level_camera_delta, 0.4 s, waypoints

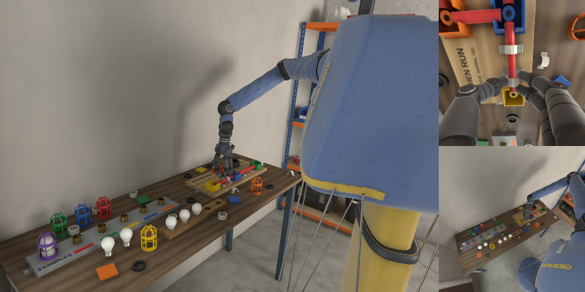R 42 657 1474, -5 100 -5, 68 0 -73, 16, tips 0 -20 176, 15 20 178, -15 19 177. Base. Camera 744, 2 32 95, 100 -5 0

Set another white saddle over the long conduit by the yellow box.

R500517500500500500485t500508497i500493498m500496499 B500500500
